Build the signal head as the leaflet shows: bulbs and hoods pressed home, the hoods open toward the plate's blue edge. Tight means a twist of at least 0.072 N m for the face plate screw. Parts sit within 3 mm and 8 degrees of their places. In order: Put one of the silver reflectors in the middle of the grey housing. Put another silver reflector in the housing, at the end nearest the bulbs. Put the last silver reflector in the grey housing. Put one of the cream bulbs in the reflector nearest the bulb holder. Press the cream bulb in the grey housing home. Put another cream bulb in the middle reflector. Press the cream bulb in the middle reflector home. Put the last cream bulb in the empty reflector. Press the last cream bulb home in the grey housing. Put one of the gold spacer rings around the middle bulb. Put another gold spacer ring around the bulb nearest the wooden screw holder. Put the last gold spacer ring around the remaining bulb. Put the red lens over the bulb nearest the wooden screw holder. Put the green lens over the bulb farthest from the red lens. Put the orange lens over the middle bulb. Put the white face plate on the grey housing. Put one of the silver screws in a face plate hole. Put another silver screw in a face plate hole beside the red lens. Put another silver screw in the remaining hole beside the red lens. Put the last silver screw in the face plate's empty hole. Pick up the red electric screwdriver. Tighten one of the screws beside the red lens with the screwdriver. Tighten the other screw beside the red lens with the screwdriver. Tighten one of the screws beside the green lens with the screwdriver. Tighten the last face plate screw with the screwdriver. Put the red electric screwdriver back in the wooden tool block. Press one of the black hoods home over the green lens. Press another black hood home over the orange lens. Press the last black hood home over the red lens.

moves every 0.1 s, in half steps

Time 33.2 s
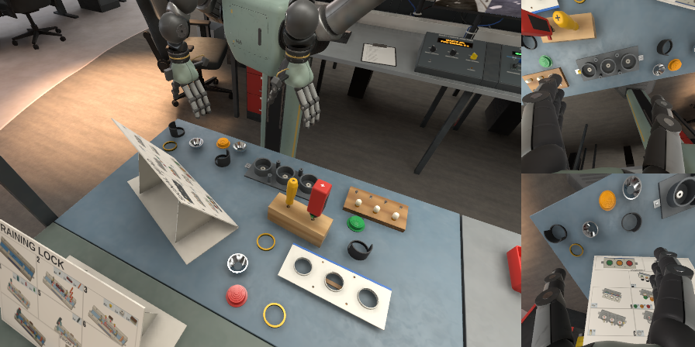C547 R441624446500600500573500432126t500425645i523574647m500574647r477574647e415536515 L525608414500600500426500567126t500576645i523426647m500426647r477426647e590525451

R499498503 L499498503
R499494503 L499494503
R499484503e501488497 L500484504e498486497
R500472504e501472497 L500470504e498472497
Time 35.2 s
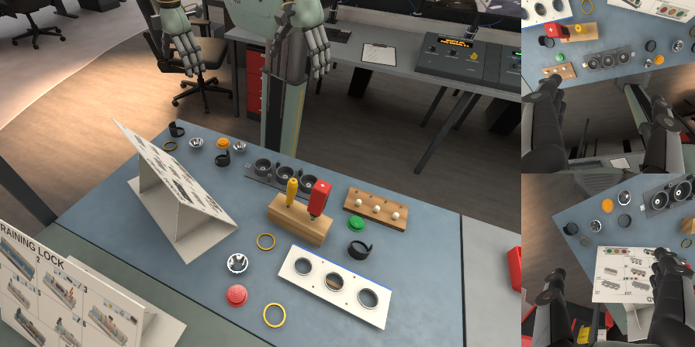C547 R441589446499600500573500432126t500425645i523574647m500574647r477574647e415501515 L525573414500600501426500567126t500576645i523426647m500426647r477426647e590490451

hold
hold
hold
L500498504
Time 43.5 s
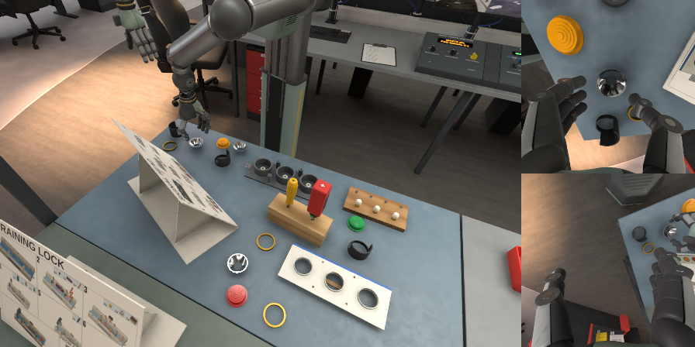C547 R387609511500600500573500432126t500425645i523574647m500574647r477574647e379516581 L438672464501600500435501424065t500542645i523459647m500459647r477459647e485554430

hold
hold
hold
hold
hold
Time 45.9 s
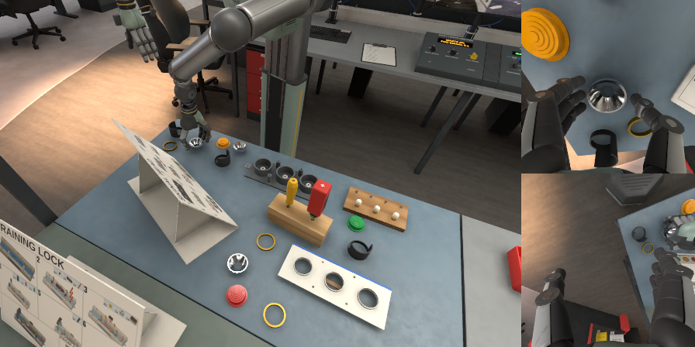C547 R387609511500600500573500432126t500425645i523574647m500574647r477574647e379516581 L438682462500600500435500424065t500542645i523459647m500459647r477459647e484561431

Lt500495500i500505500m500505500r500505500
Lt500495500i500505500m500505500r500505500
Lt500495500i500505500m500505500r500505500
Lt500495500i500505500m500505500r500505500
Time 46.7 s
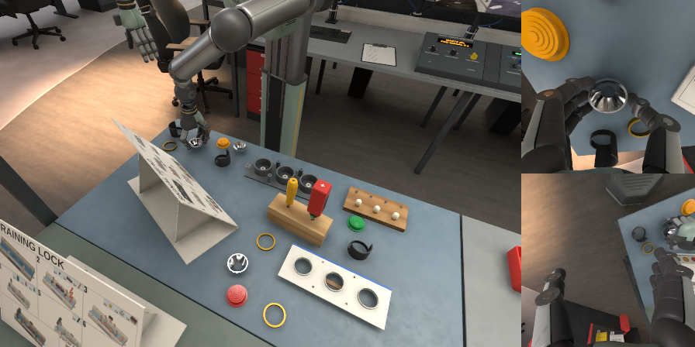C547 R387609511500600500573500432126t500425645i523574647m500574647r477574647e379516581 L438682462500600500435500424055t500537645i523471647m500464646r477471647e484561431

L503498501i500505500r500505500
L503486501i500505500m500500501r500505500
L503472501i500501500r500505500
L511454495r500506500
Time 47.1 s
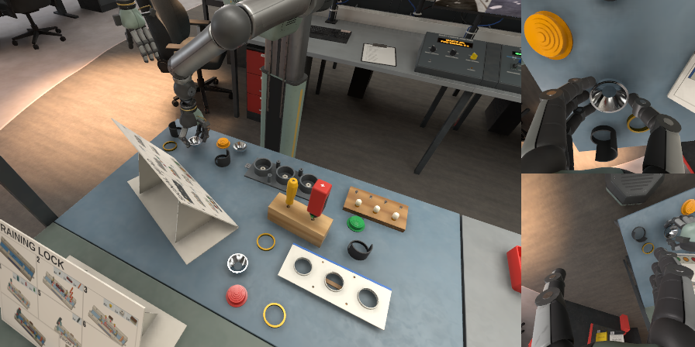C547 R387609511500600500573500432126t500425645i523574647m500574647r477574647e379516581 L438678462500600500435500424057t500539645i523473647m500464647r477475647e484559430

L524442489500498500500t500498500i500502500m500501500r500501500
L550440478500494500500t500493499i500505499m500503499r500502499
L575446464500494500500t500489498i500506498m500505499r500503498
L594458454500494500500t500488498m500505499r500505498
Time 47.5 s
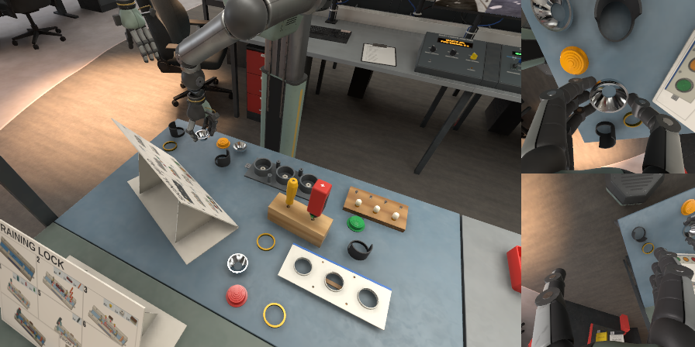C547 R387609511500600500573500432126t500425645i523574647m500574647r477574647e379516581 L450666456500600500437500422053t500537645i523474647m500466646r477475647e494550422

L607470449500492500500i500507498r500506498
L612480448500490500500
L612486448500490500500m500504500e618498454
L609488447500490500500r500506499e626506463
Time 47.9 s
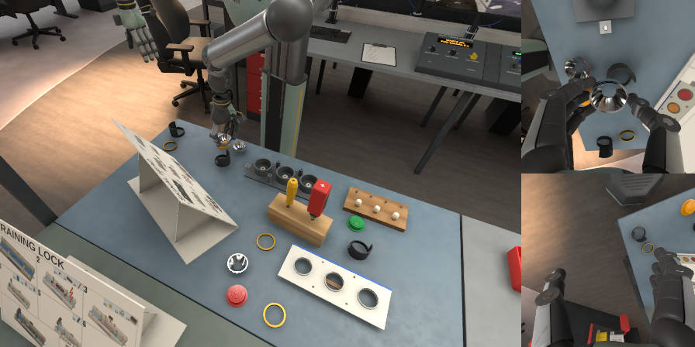C547 R387609511500600500573500432126t500425645i523574647m500574647r477574647e378515581 L471662446500600500443500418053t500537645i523474647m500466646r477476646e518546410

L613490447499490498500e638512471
L613490447499492498500e644516484
L610488446500490500500e653518498
L613492447500490500500e655518513
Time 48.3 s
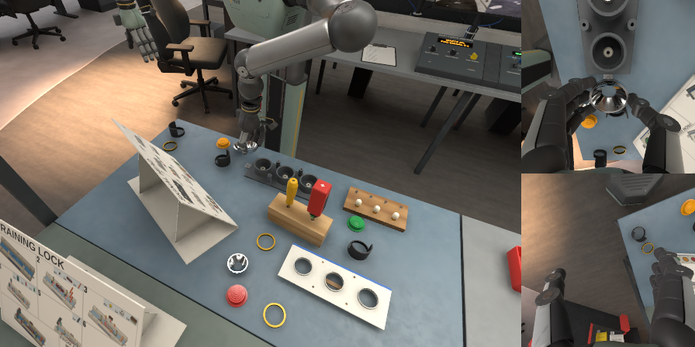C547 R387609511500600500573500432126t500425645i523574647m500574647r477574647e379516581 L499660433500600500450500414052t500537645i523474646m500466647r477476647e552549406

L612494448499492498500
L609500447499492498500i500504499m500505499e638518542
L605506450499492498500
L589518460499494498500
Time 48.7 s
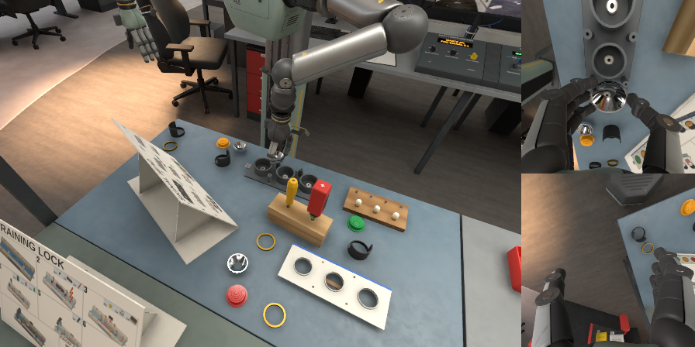C547 R387609511500600500573500432126t500425645i523574647m500574647r477574647e379516581 L522661422500600500455500411052t500537645i523476646m500466646r477475647e583553414

L564530471498496501500
L534536486500496500500
L511534495
L500520500
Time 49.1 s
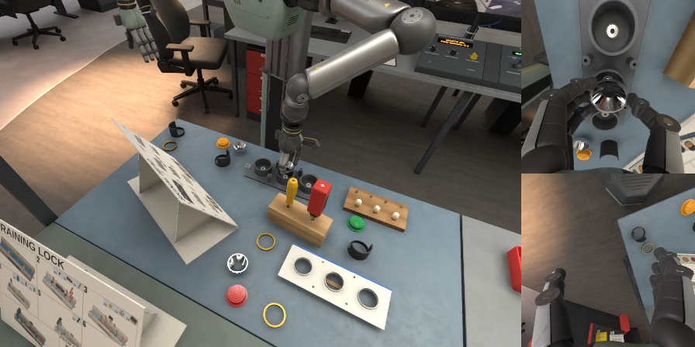C547 R387609510500600500573500432126t500425645i523574647m500574647r477574647e379516581 L529668419500600501456501410052t500537645i523476646m500466646r477475647e590555418

hold
hold
hold
hold
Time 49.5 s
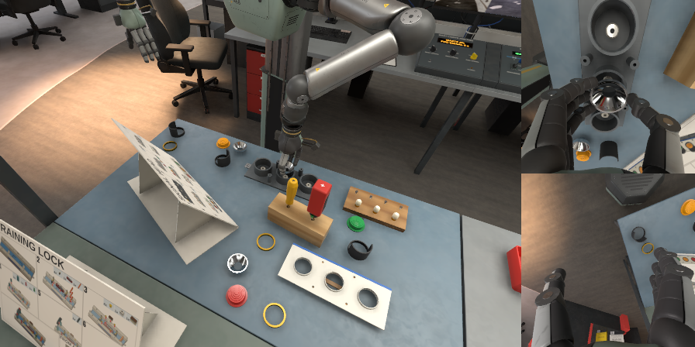C547 R387609511500600500573500432126t500425645i523574647m500574647r477574647e379516581 L529668419500600500457500410052t500537645i523476646m500466646r477475647e590555418

Li500502500r500508498
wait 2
L501498502
hold
L499498503
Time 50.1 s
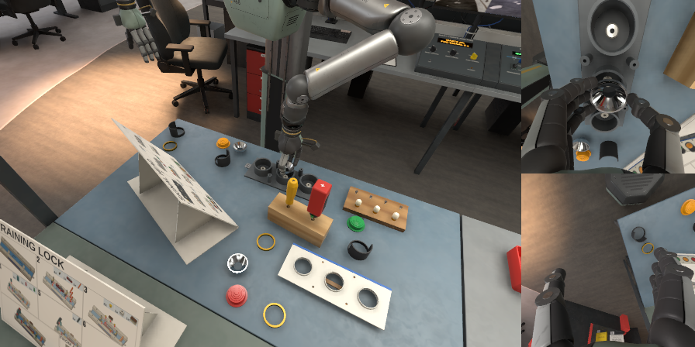C547 R387609511500600500573500432126t500425645i523574647m500574647r477574647e379516581 L529668419500600501457501410052t500537645i523476646m500466646r477475647e590555418

hold
hold
hold
L502510506
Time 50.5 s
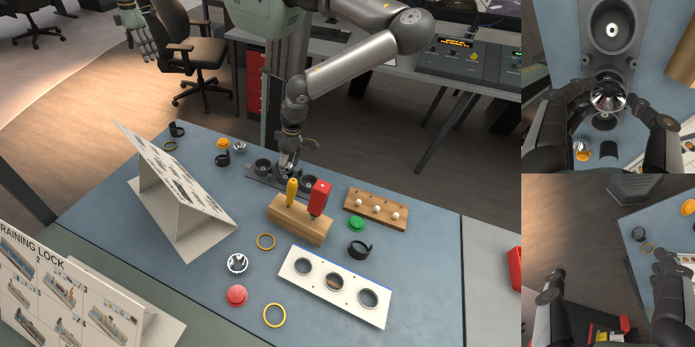C547 R387609511500600500573500432126t500425645i523574647m500574647r477574647e379516581 L528669419500600500457500410052t500537645i523476646m500466646r477475647e590555418

L503520508
L503524505
L501522502
L501514502498500501500
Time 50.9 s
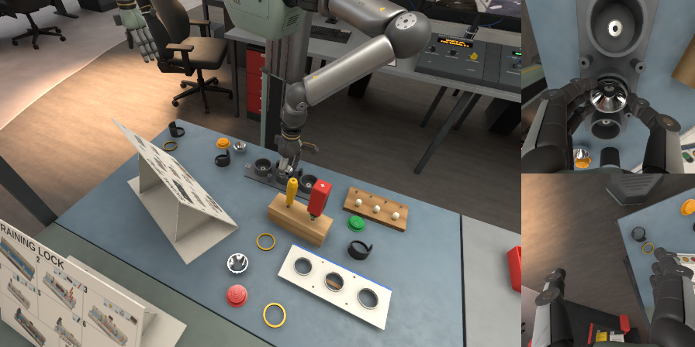C547 R387609511500600500573500432126t500425645i523574647m500574647r477574647e379516581 L529674419500600501456501410052t500537645i523476646m500466646r477475647e588557417

hold
hold
hold
R501498502 Lt500492499i500501500m500503499r500505499
L501504502t500497500m500501500r500502500
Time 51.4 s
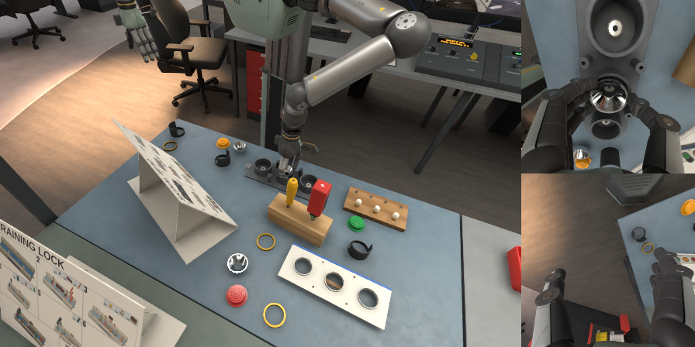C547 R387609511500600500573500432126t500425645i523574647m500574647r477574647e379516581 L529674419500600500456500410052t500537645i523476646m500466646r477475647e588557417

Lt500501500i500499500m500499500r500499500
hold
L501502502t500501500i500498500m500499500r500498500
L501498502m500498500
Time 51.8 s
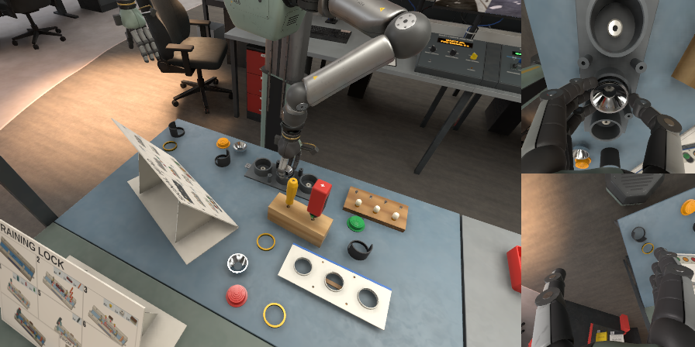C547 R387609511500600500573500432126t500425645i523574647m500574647r477574647e379516581 L529674419500600500456500410055t500539645i523476646m500466646r477475646e588557417

L501488502t500502500i500495501m500496500r500495501
L499474498t500506499i500489500m500493500r500489500
L489460486t500509500i500483500m500491500r500483500
L473454469t500507500m500494500r500487500
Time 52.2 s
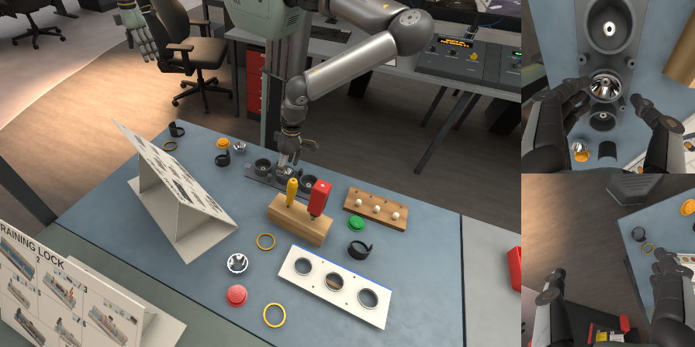C547 R387609511500600500573500432126t500425645i523574647m500574647r477574647e379516581 L528669418500600500457500410066t500543645i523466646m500460646r477465647e589556418

L453454445t500503500i500491500m500497500
L437456424t500499500m500500501
L428460413m500501500
L423464409t500498500m500501500e418480464
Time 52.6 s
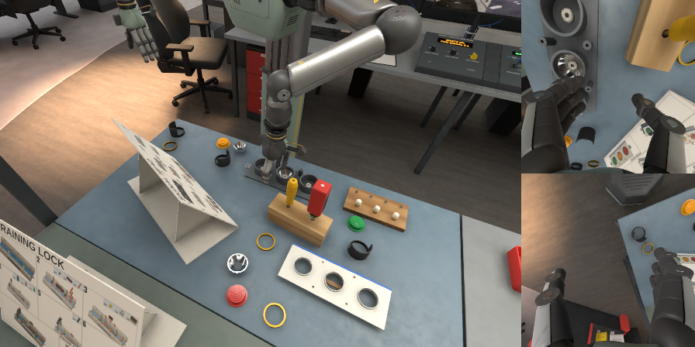C547 R387609510500600500573500432126t500425645i523574647m500574647r477574647e379516581 L513659400500600500457500410070t500545645i523458646m500457647r477458647e579553412

L425468408e410482470
L425472408e403484474
L431484418500500500500e408492478
L442498430
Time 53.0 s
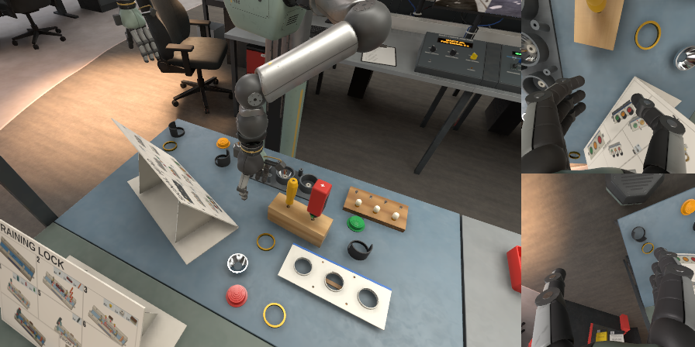C547 R387609511500600500573500432126t500425645i523574647m500574647r477574647e379516581 L496655380500600501457501410069t500545645i523458646m500458647r477458647e559549407

L462512451
L478520473
L492516491
hold
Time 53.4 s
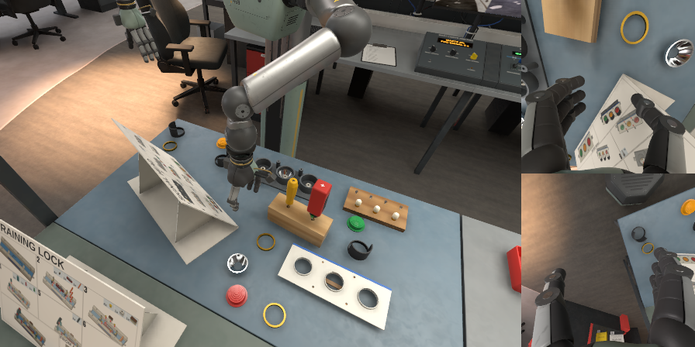C547 R387609511500600500573500432126t500425645i523574647m500574647r477574647e379516581 L492658374500600501457501410069t500545645i523458646m500458647r477458647e549552406

hold
hold
B501501500
B505507499
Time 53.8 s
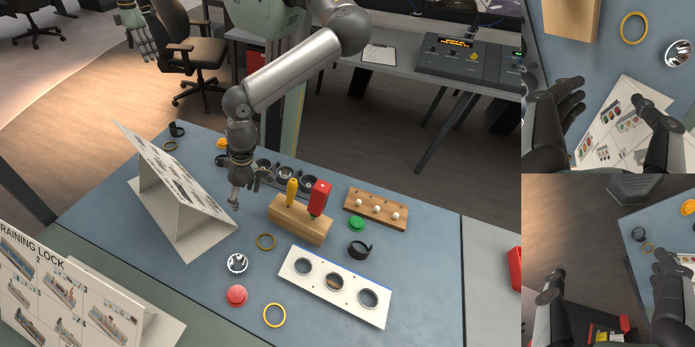C547 R387609510500600500573500432126t500425645i523574647m500574647r477574647e379516581 L492658374500600500457500410069t500545645i523458646m500458647r477458647e550552406

B514519498
B523531496
B530539495
B532541495
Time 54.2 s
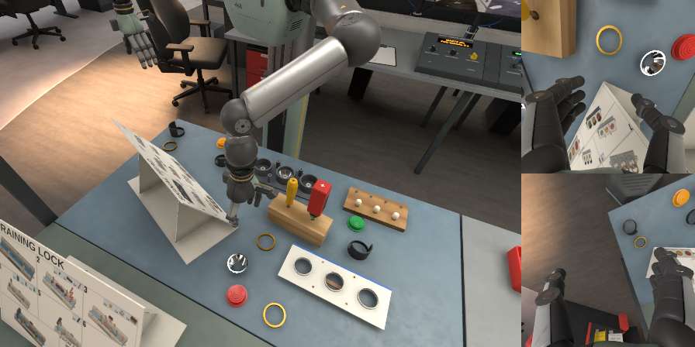C547 R389609498500600500573500431126t500425645i523574647m500574647r477574647e382516567 L492658360500600500456500410069t500545645i523458646m500458647r477458647e550552391

B530538495
B523530496
B514519497
hold
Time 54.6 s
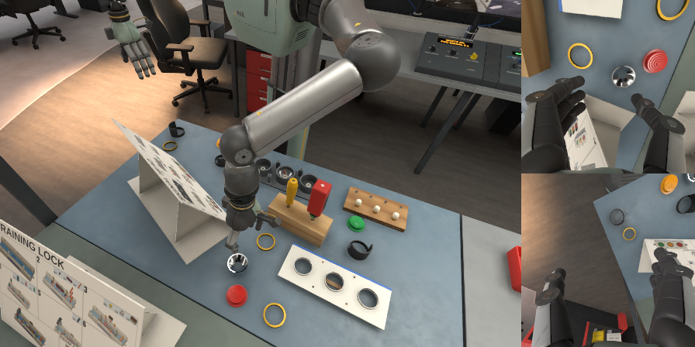C547 R392609480500600501572501430126t500425645i523574647m500574647r477574647e385516553 L494659341500600501454500411069t500545645i523458646m500458647r477458647e552551373

hold
hold
hold
hold
